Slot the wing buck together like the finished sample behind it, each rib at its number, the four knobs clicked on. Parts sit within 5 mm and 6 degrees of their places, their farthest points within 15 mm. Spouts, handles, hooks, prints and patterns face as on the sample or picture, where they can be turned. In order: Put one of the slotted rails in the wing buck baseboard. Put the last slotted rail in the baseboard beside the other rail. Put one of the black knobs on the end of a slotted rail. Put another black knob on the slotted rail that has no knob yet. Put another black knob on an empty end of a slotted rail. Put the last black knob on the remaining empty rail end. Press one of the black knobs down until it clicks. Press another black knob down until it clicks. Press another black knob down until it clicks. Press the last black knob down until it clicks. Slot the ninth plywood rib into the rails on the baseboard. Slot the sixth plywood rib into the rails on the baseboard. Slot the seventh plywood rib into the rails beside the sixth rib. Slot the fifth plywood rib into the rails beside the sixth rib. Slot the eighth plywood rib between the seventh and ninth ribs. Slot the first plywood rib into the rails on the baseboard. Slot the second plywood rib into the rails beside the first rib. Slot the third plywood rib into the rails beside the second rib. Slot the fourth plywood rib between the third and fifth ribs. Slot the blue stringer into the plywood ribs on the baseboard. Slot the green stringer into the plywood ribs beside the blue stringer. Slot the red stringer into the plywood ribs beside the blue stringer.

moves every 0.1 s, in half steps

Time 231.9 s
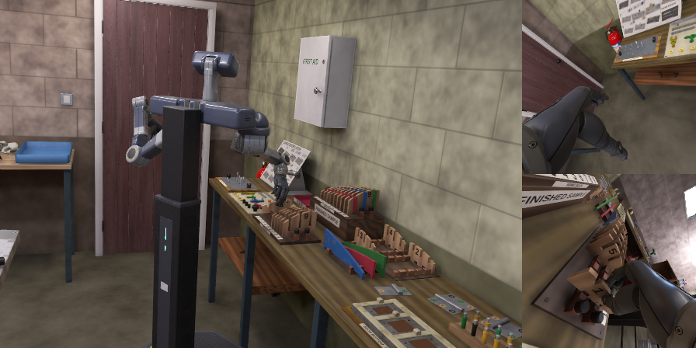C513 R531659803471592475534486407001t515538623i524554625m506555625r490543556l478542551e483588790 L364607878499600500457499410096t515512623i521394624m504394625r487393622l472396602e359615809

R500518497
R501518496
R501518496i497492497
R500516497
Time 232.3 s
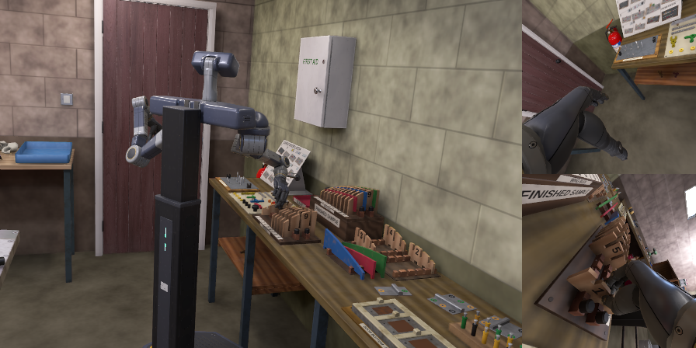C513 R531663803471592475534486407000t514538623i524553625m506555624r490543556l478542551e485590790 L364607878499600500457499410096t515512623i521394624m504394625r487393622l472396602e359615809

R500514497t502514495i498494497
hold
hold
hold
Rt504512496i499492498m500493497
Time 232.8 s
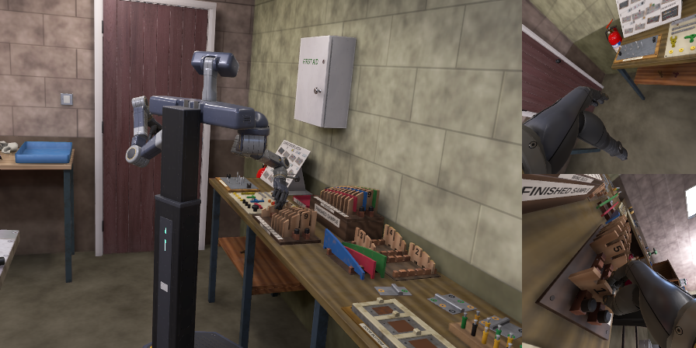C513 R531664803471592476534486407000t513540623i523554625m506555625r490543556l478542551e485591790 L364607878499600500457499410096t515512623i521394624m504394625r487393622l472396602e359615809

hold
hold
hold
R501498496
R501488496
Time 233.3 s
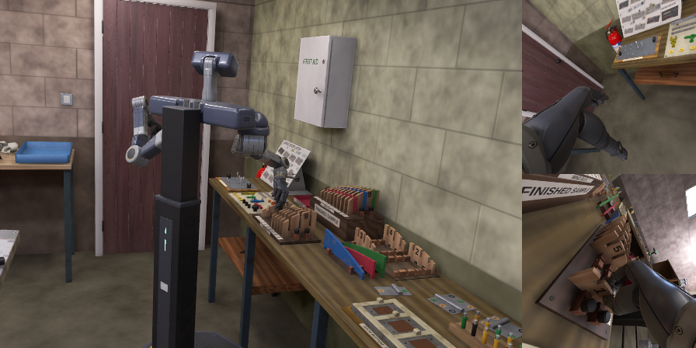C513 R531663803471593476534486407000t514539623i524554626m506555625r490543556l478542551e485591790 L364607878499600500457499410096t515512623i521394624m504394625r487393622l472396602e359615809

R500480497e496484502
R500472497
R500472497
R500474497
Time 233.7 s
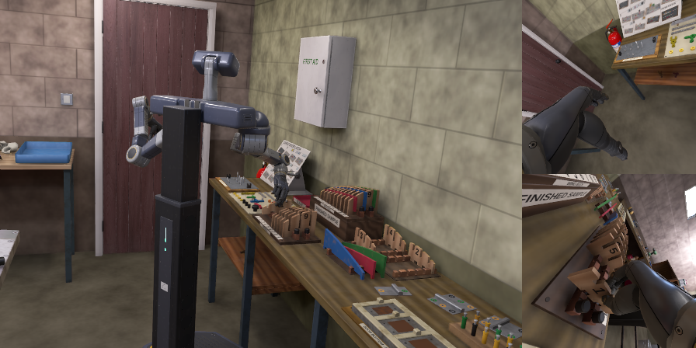C513 R531659803471593476534486407001t514539623i524554626m506555625r490543556l478542551e483588790 L364607878499600500457499410096t515512623i521394624m504394625r487393622l472396602e360615809

hold
hold
hold
hold
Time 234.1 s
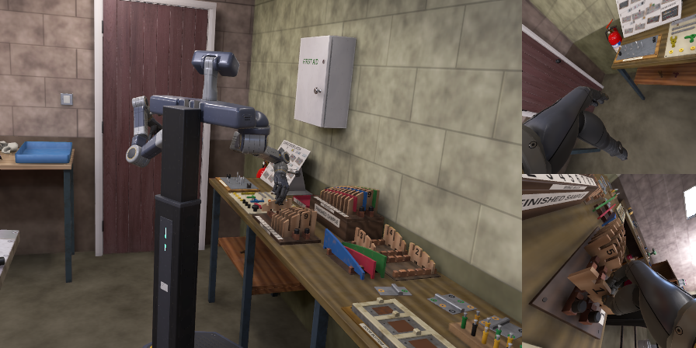C513 R531657803471592476534486407001t514539623i524554626m506555625r490543556l478542551e483587790 L364607878499600500457499410096t515512623i521394624m504394625r487393622l472396602e360615809

hold
hold
R501500496500498503500
R502504497500496503500
R504510498500496503500
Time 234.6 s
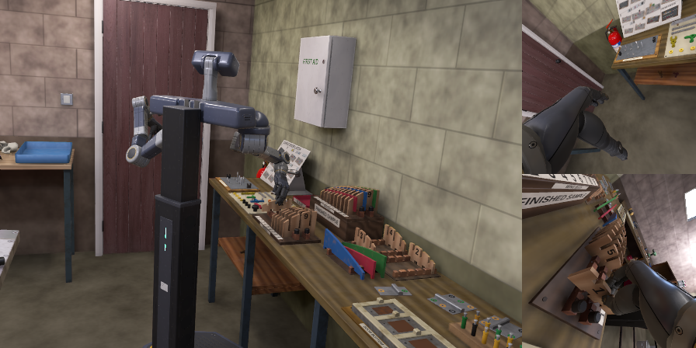C513 R531658803470592475536487407001t514539623i524554626m506555625r490543556l478542551e483587790 L364607878499600500457499410096t515512623i521394624m504394625r487393622l472396602e359615809

R502512497
R501514496
R500518497
R500518497
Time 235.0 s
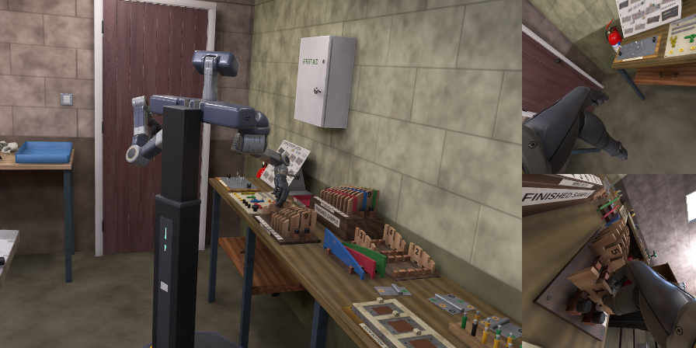C513 R531661803470592475537487408000t514539623i524554626m506555625r490543556l478542551e484589790 L364607878499600500457499410096t515512623i521394624m504394625r487393622l472396602e360615809

R500518497t504513496
R500518497
R501516496
R501510496
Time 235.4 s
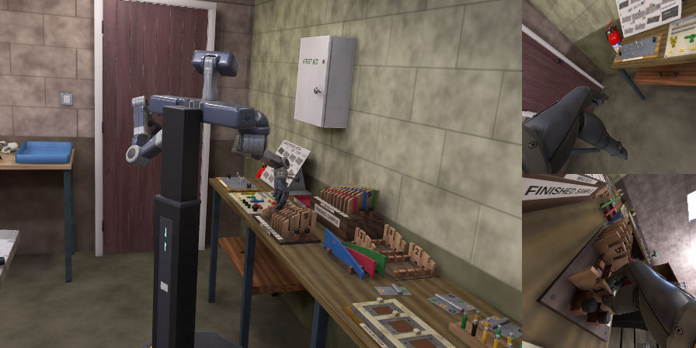C513 R531664803469592475536487408000t515539624i524554626m506555625r490543556l478542551e485591790 L364607878499600500457499410096t515512623i521394624m504394625r487393622l472396602e360615809

hold
R500502497
hold
hold
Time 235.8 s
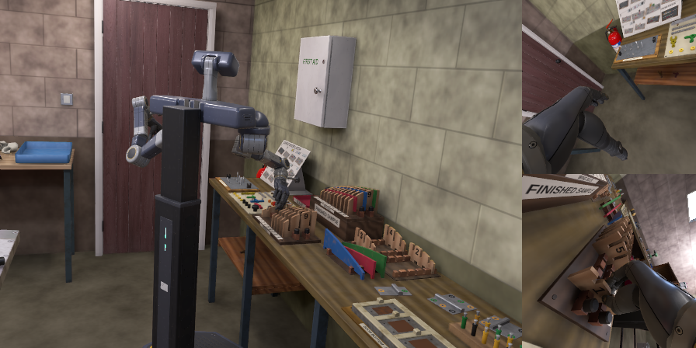C513 R531665803469592475536487408000t514539623i524554626m506555625r490543556l478542551e486591790 L364607878499600500457499410096t515512623i521394624m504394625r487393622l472396602e360615809

R500506497
R500508497t503509497i498494497m499495497
Rt501503499i499498499m500498499
Rt500499500i500501500m500501500
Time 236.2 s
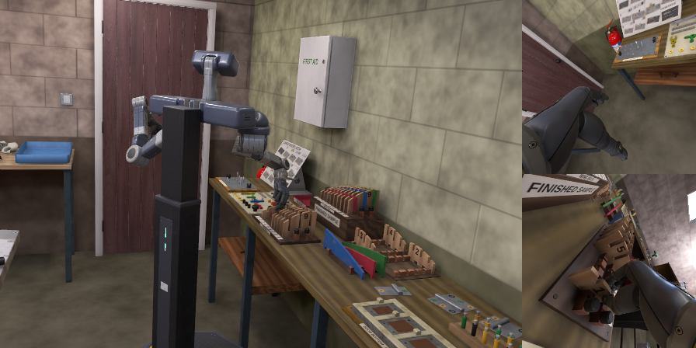C513 R531665803469592475537487408002t514538623i524555626m506556625r490543556l478542551e486592790 L364607878499600500457499410096t515512623i521394624m504394625r487393622l472396602e360615809

Rt500498500i500502500m500502500
Rt500497500i500503500m500503500
Rt500495500i500504500m500504500
Rt501492501i500507500m500505500r500498504l501498503
Rt501492501i500505500m500504500l500499503
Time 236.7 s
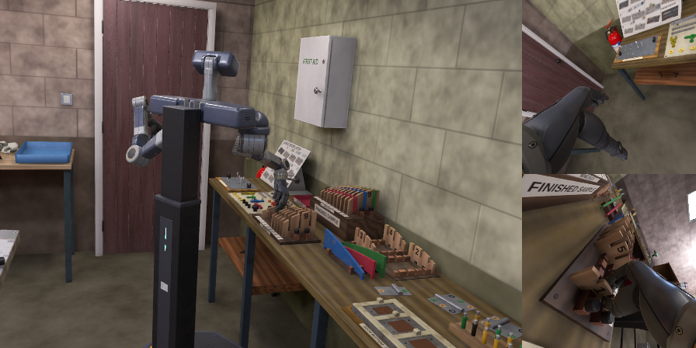C513 R531666803469592475536487408012t514533624i524560626m506560625r490543556l478542552e486592790 L364607878499600500457499410096t515512623i521394624m504394625r487393622l472396602e360615809

Rt501496501r500498507l500499504
Rt501500500r500500504l500499502
Rt500502500r500500504l501498504
Rr500500502
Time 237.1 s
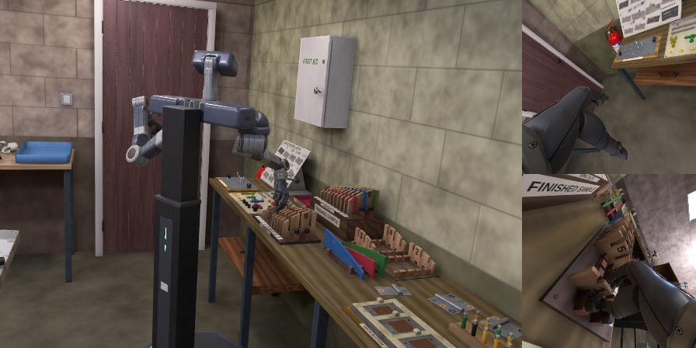C513 R531666803469592475536487408017t515530624i524563626m506562625r490541563l478539557e486592790 L364607878499600500457499410096t515512623i521394624m504394625r487393622l472396602e359615809

Rr500500502l501499504
Rr500500502l500500502
hold
Rr500499501
hold
Re500512497
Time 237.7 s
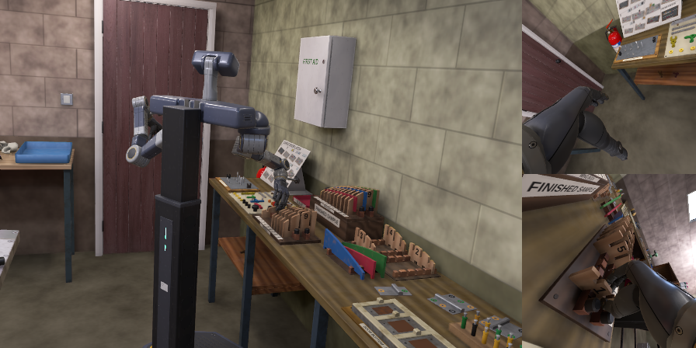C513 R531666803469592475536487408017t515531624i524563626m506562625r490540566l478539559e486592790 L364607878499600500457499410096t515512623i521394624m504394625r487393622l472396602e359615809

Re496518495
R501488496
R500466497
R503438492500498500500
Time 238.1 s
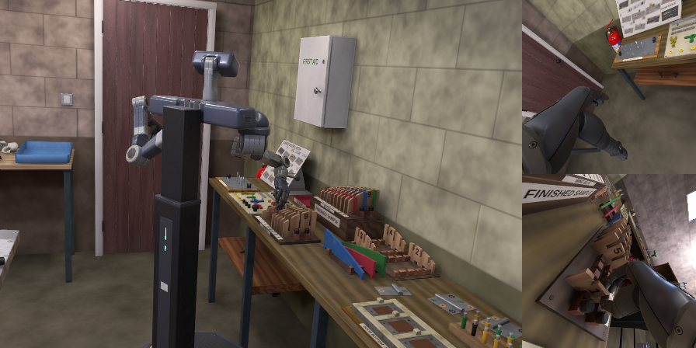C513 R531661803470592475537487408017t515531624i524563626m506562625r490540566l478539559e484593789 L364607878499600500457499410096t515512623i521394624m504394625r487393622l472396602e359615809

R509416484500496500500
R526416469501490498500e468482496
R545436446501484498500e470496493
R560462430501478498500e476506492
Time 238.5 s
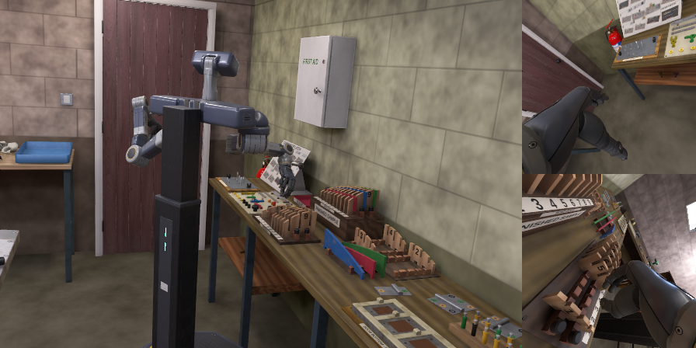C513 R539645795473592473545488411017t515531624i524563626m506562625r490540566l478539559e477589788 L364607878499600500457499410096t515512623i521394624m504394625r487393622l472396602e359615809

R567484423501474498500e482516491
R570498420501474498500e489520492
R568502419501474498500e496524492
R570502420501472498500e498520493
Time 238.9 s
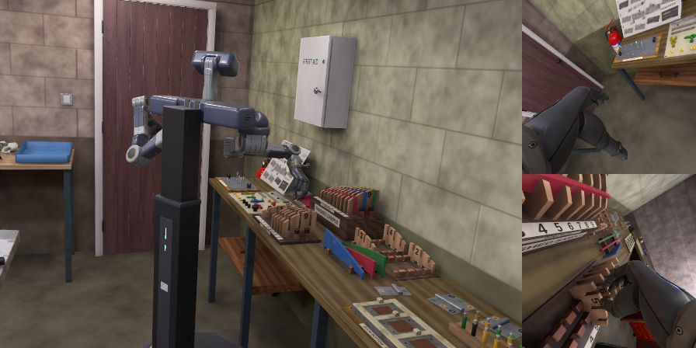C513 R554644778479593470561489422017t515531624i524563626m506562625r490540566l478539559e474592787 L364607878499600500457499410096t515512623i521394624m504394625r487393622l472396602e359615809

R571502421501472498500e505518496
R573502419501474498500e516518499
R573502419501474498500e523516502
R573504422503474500500e531510506
